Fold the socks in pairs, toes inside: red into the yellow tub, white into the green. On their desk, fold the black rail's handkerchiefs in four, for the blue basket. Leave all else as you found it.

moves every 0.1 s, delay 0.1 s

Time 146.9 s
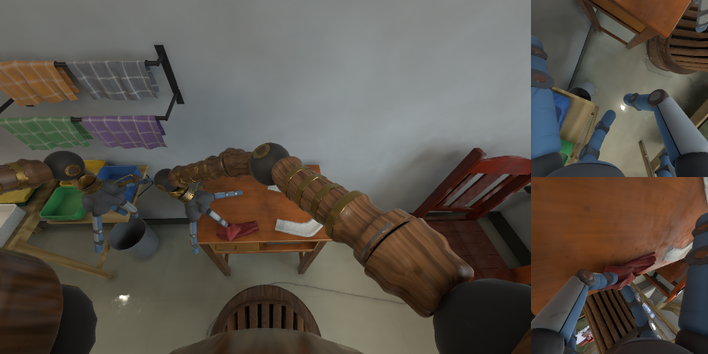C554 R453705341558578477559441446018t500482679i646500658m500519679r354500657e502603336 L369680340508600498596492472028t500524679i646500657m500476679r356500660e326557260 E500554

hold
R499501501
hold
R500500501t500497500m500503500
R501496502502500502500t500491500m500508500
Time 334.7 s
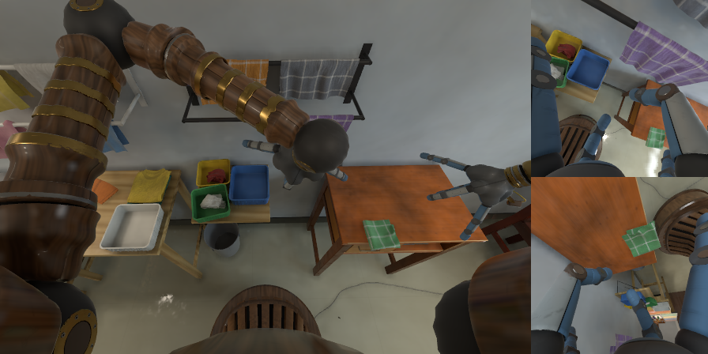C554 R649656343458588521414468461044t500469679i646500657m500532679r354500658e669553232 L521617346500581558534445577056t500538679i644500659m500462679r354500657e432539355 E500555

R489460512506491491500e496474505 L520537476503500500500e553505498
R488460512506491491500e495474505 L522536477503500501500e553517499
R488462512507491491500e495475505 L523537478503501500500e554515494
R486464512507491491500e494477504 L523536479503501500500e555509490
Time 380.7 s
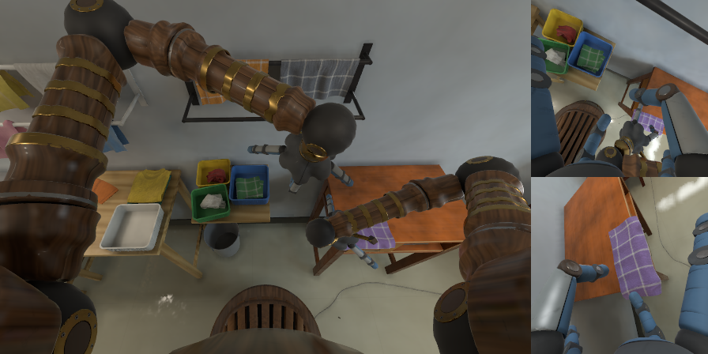C554 R581694328564570532434571477060t500460679i646500658m500540679r356500659e631602321 L523618345500590544534458585055t500537679i646500658m500463678r354500657e430538354 E500555

R479520502504510496500e452508530 L486480509
R480523502503510496500e456514521 L487479509502500500500
R481524502503509496500e461517514 L488480508
R483524502504509496500e465518509 L488482508
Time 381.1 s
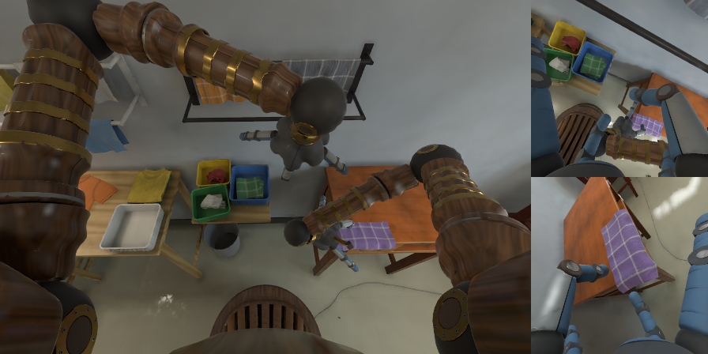C555 R573703328573563526436577491060t500460679i646500658m500540679r356500659e610606334 L518609350500589546534457584055t500537679i646500658m500463678r354500657e422533351 E500554

R485521502504507497500e471517505 L489485507501499500500
R491512501502504499500e485508503 L493491504
R497503500
hold
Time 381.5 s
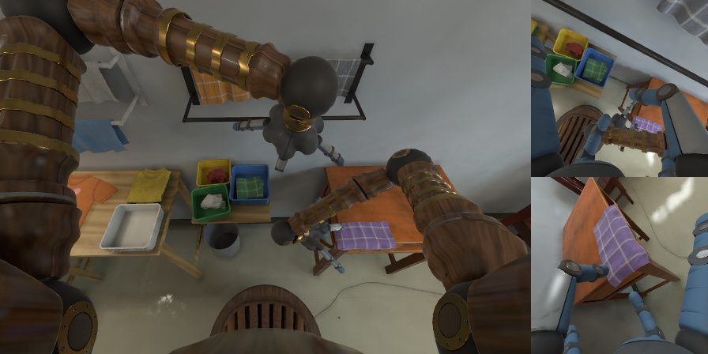C555 R569710329578559522439580500060t500460679i646500658m500540679r356500659e598613337 L515604352500589546533456584055t500537679i646500658m500463678r354500657e417529349 E500555

hold
hold
hold
hold
R500500500
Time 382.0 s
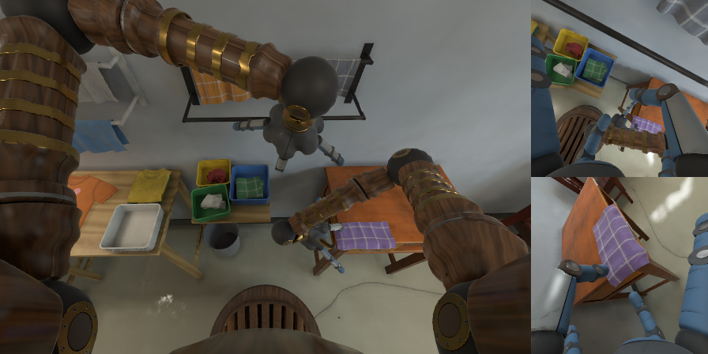C555 R568710329577560522439579500060t500460679i646500658m500540679r356500659e598613337 L515604352500588547533456584055t500537679i646500658m500463678r354500657e416529349 E500554

hold
hold
R500500499
R504504499e496494505
R508509499499500500500e492489509
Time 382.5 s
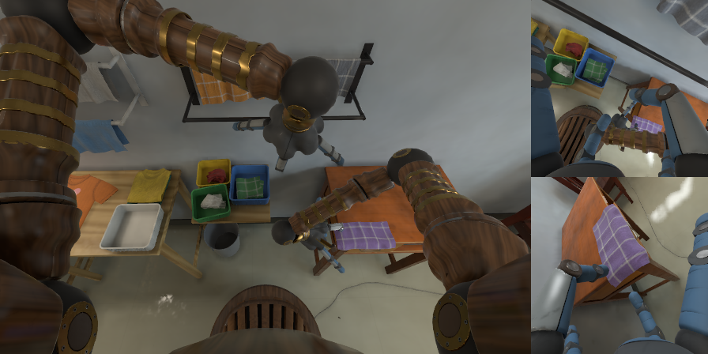C555 R569710330577560522439579500060t500460679i646500658m500540679r356500659e598613337 L515605352500588547533456584055t500537679i646500658m500463678r354500657e416529349 E500554

R511510499e497491505
R513508499e505495500
R515505499
R516503499
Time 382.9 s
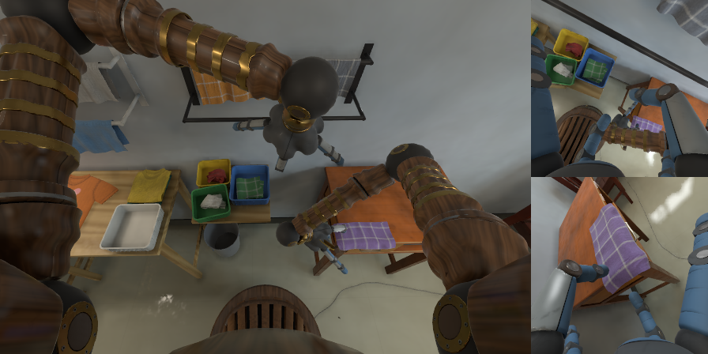C555 R573715329577560522439579499060t500460679i646500658m500540679r356500659e598610339 L515605352500588547533456584055t500537679i646500658m500463678r354500657e417529349 E500554

R515501499
R514500500
R508499500
R502499499
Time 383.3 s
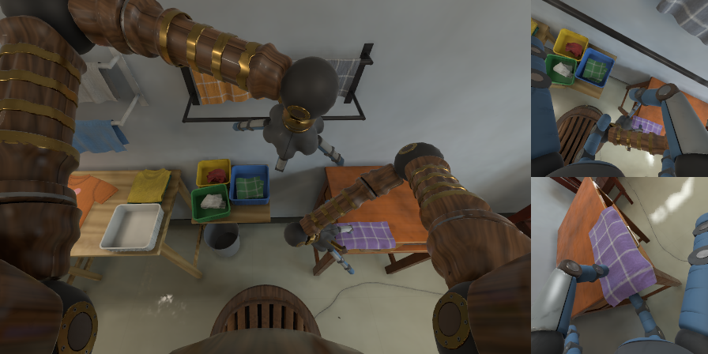C555 R580716329577560522439579499060t500460679i646500658m500540679r356500659e602608338 L514605352500588547533456584055t500537679i646500658m500463678r354500657e416529349 E500554

hold
hold
R498499499t500505500m500496500r498500498
R497499499500501501500
R496498499t500505500m500496500
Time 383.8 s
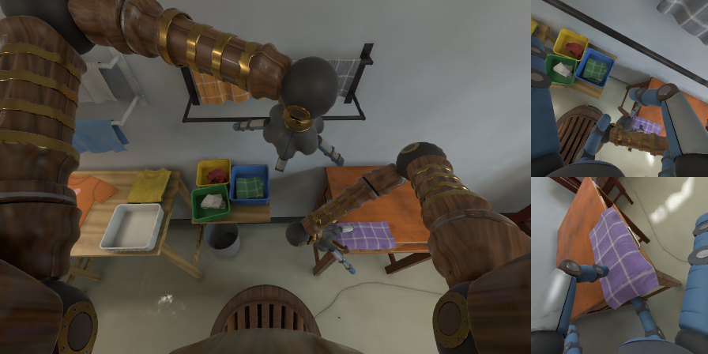C555 R581716329577560522439579499059t500461679i646500658m500540679r356500660e603607338 L515605352500588547533456584055t500537679i646500658m500463678r354500657e416529349 E500554

R496498499500500500500t500505500m500496500
R497498499t500505500m500496500
R497498499t500505500m500496500
R497498499t500505500m500496500
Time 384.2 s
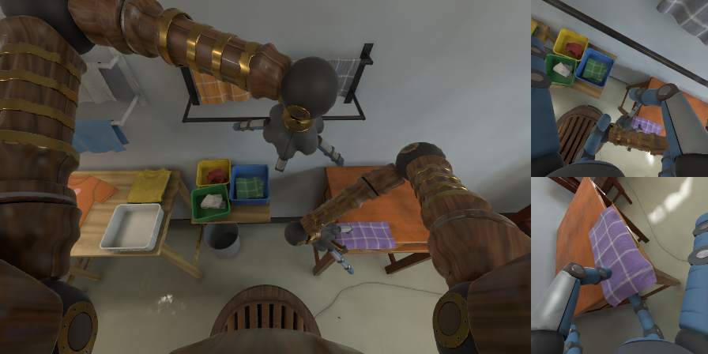C555 R579715329577561521438579499047t500468679i646500658m500535679r357500660e602608338 L515605352500588547533456584055t500537679i646500658m500463678r354500657e416529349 E500554

R497498499t500505500m500496500
Rt500505500m500495500
R498498499t500505500m500495500
R498498499t500505500m500495500
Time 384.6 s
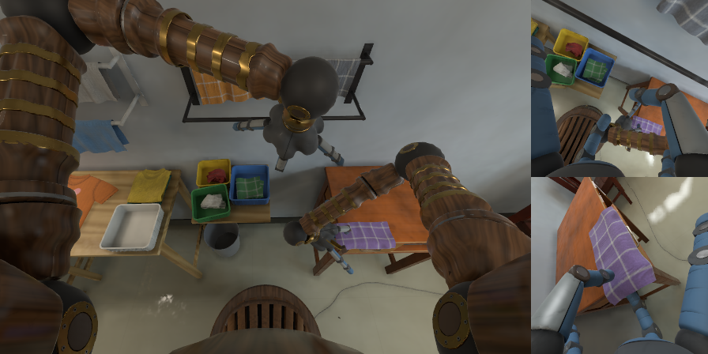C555 R578715329577561521438579499036t500475679i646500658m500530679r357500660e602608338 L515605352500588547533456584055t500537679i646500658m500463678r354500657e416529349 E500554

R498498499t500505500m500495500
R498498499t500505500m500495500
R498498499t500505500m500495500
R498498499t500505500m500495500
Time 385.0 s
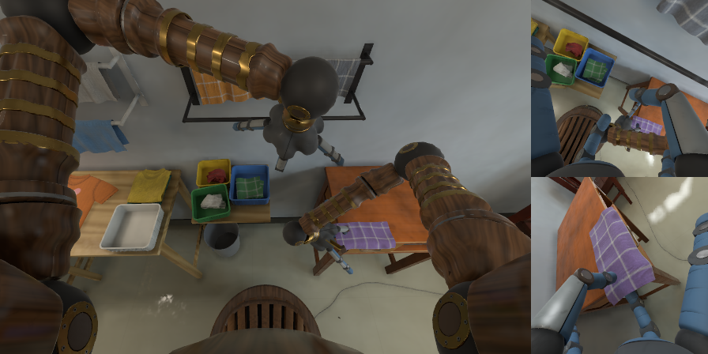C555 R578714329577561521438579499024t500481679i646500658m500524679r357500660e602608338 L515605352500588547533456584055t500537679i646500658m500463678r354500657e416529349 E500554

R498498499t500505500m500495500
R498499499t500505500m500495500
R498499499t500505500m500494500
Rt500505500m500494500
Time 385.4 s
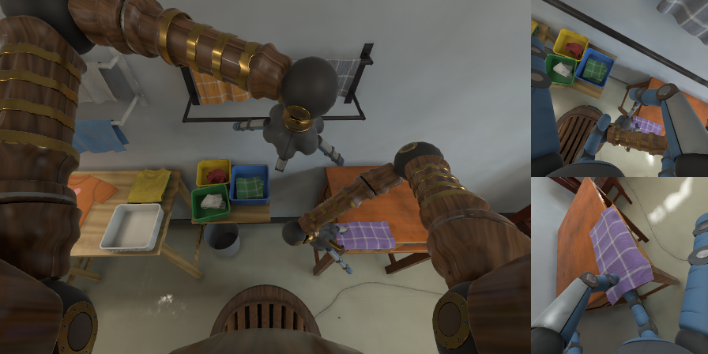C555 R577714329577561521438579499012t500487679i646500658m500519679r357500660e601608338 L515605352500588547533456584055t500537679i646500658m500463678r354500657e416529349 E500554

R498498499t500506500m500494500
Rt500506500m500494500
Rt500506500m500494499
Rt500506500m500493499
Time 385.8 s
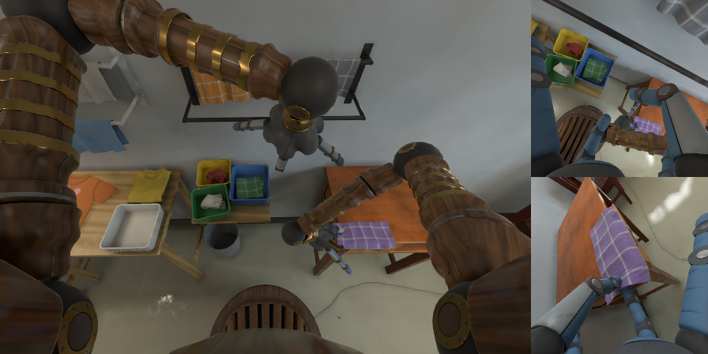C555 R577714329577561521438579499000t500493680i646500658m500513680r357500660e601608338 L515605352500588547533456584055t500537679i646500658m500463678r354500657e416529349 E500554

Rm500490500
Rt500506497m500492495
Rt500511494i496500504m500486491r500500499
Rt500515493i493500506m500481487r504500503
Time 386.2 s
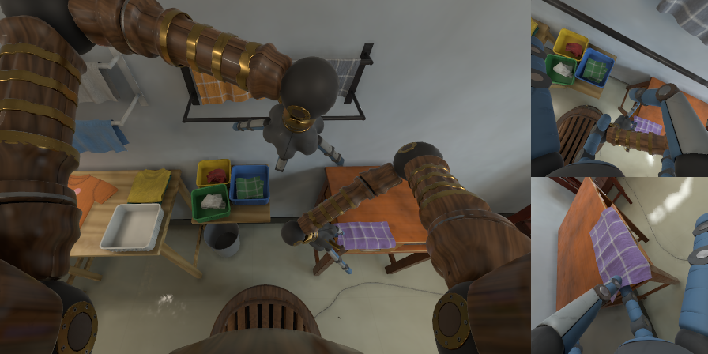C555 R577714329577561521438579499000t500493682i646500658m500512684r357500660e601608338 L515605352500588547533456584055t500537679i646500658m500463678r354500657e416529349 E500554

Ri492500506r507500506
Ri492500506r507500505
Ri492500506r505500504
R500496499500500502500i492500505r504500503
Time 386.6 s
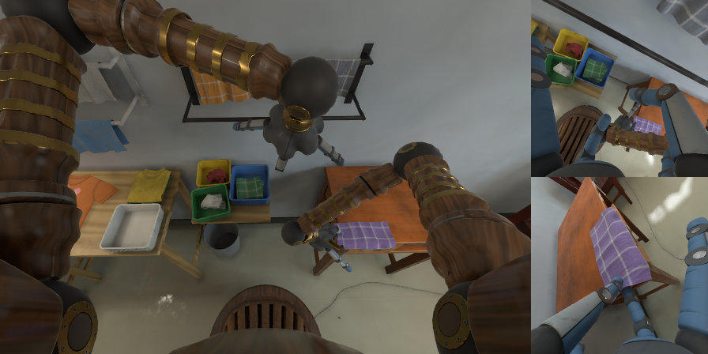C555 R577714329577561521438579499000t500496681i637500664m500515683r365500667e601608338 L515605352500588547533456584055t500537679i646500658m500463678r354500657e416529349 E500554

R501490499500500507500i492500505r506500504
R503486500500500510500i492500505r503500502
R506485499500500511500i492500505
R507485499500500512500i491500505r501500501
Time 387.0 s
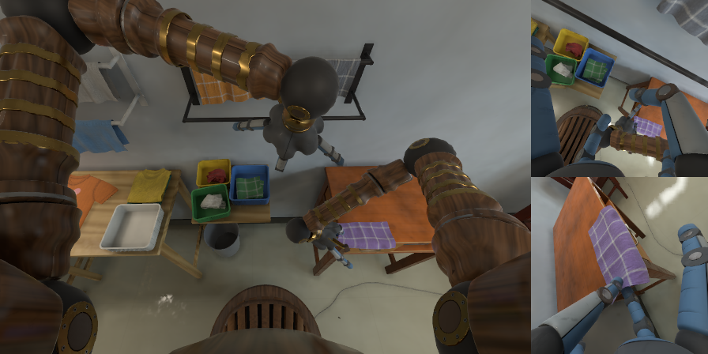C555 R577710329571567521432573499000t500496681i628500671m500515683r372500671e608602338 L515605352500588547533456584055t500537679i646500658m500463678r354500657e416529349 E500554

R508485500500500512500i492500504
R510486500500500512500r501500500e534467488
R512487500500500511500i495500502r499500499e534468485
R513487500500500511500e539473476
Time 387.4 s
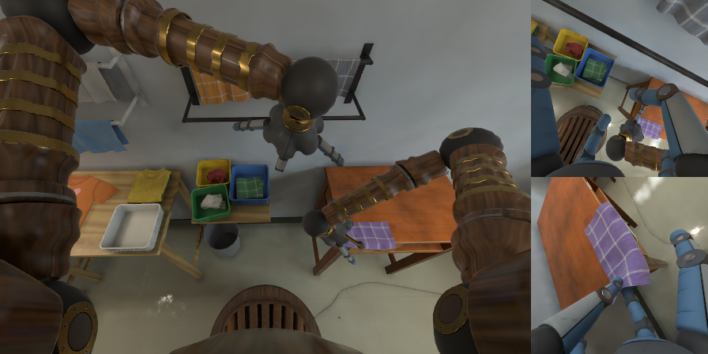C555 R580705329558579521419559499000t500496681i619500676m500515683r373500673e622590333 L514605352500588547533456584055t500537679i646500658m500463678r354500657e416529349 E500554

R514488500500500512500e547479464
R515489500500500512500e550484455
R516490499500500512500e549487448
R517490500500500512500e544483447
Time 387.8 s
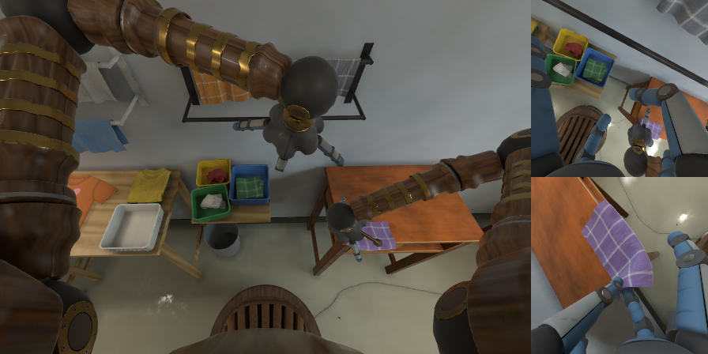C555 R586700330543588521410544499000t500496681i616500677m500515683r376500674e641580318 L514604352500588547533456584055t500537679i646500658m500463678r354500657e416529349 E500555

R518491500500500512500e537481448
R514493500500500509500e528486457
R507496499500500505500e513495476
hold
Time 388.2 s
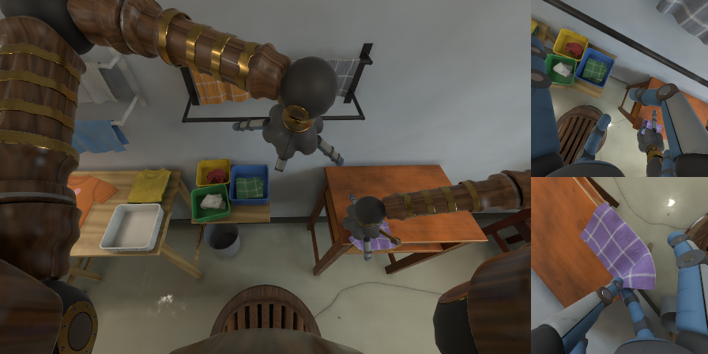C554 R593697330528594521404529499000t500496681i616500677m500515683r376500674e657574297 L514605353500588547533456584055t500537679i646500658m500463678r354500657e415530350 E500555

R499500500
hold
hold
hold
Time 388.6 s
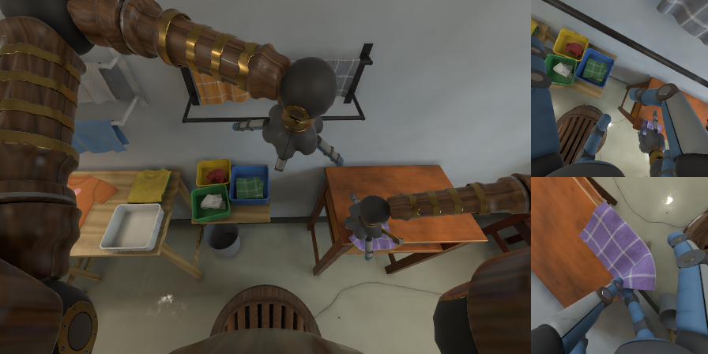C555 R593697330527594521404528499000t500496681i616500677m500515683r376500674e658573295 L514605353500589547533456584055t500537679i646500658m500463678r354500657e416530349 E500554

hold
hold
R507497500501500505500
R516496500501500509500e520485459
